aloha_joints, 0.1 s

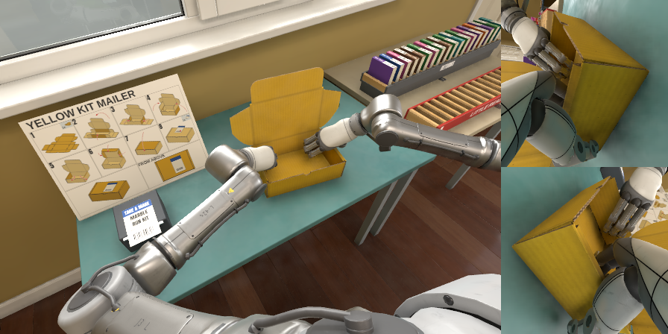R joints 30 35 -44 107 46 -52 -43, 642 -94 22, 50 0 -86, 4 100 2, 55, tips 13 15 134, 25 87 136, 6 87 136, -12 86 131. L joints 34 47 -56 110 42 -36 -39, 648 123 38, 65 -3 -76, 4 100 0, 26, tips 15 -30 134, 24 -73 136, 7 -71 135, -12 -69 132. Torso joints 647. Base. Camera 120 288 649, 64 -17 -75, -33 -94 -7
[0.594, 0.818, -0.976, 1.911, 0.725, -0.623, -0.689, 0.25, 0.015, -0.030, 0.134, 0.024, -0.073, 0.136, 0.007, -0.071, 0.135, -0.012, -0.069, 0.132, 0.526, 0.612, -0.772, 1.860, 0.803, -0.916, -0.743, 0.53, 0.013, 0.015, 0.134, 0.025, 0.087, 0.136, 0.006, 0.087, 0.136, -0.012, 0.086, 0.131, 0.647, 0.000, 0.000, 0.000]

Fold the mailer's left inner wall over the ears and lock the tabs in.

[0.479, 0.774, -0.922, 1.915, 0.499, -0.544, -0.709, 0.22, 0.015, -0.030, 0.134, 0.024, -0.068, 0.135, 0.007, -0.070, 0.135, -0.011, -0.068, 0.131, 0.528, 0.608, -0.784, 1.846, 0.789, -0.926, -0.745, 0.52, 0.013, 0.016, 0.134, 0.028, 0.084, 0.136, 0.006, 0.086, 0.136, -0.011, 0.086, 0.131, 0.646, 0.000, 0.000, 0.000]
